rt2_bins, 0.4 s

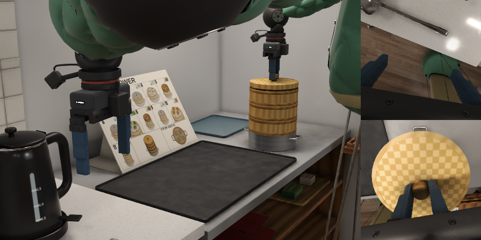R 478 -606 255, -1 1 -100, -6 -100 -1, 26. L 481 406 265, 0 0 -100, 0 -100 0, 110. Base. Camera 2 1055 529, 44 -86 -25, -89 -45 -1

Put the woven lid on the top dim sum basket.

0 128 128 124 128 128 128 255 128 128 128 128 128 128 0 128 128 128
